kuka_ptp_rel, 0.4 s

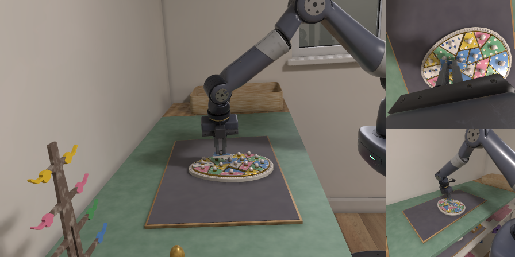R joints -6 57 67 -22 59 105, 614 -10 73, 2 -32 -95, -100 -5 0, 11. Torso joints 478. Base. Camera 582 1128 484, 10 -95 -28, -99 -8 -8

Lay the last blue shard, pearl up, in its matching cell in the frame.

PTP_REL {A1 -5.82, A2 0.48, A3 1.29, A4 2.80, A5 4.15, A6 18.60}
GRIP(0.0)
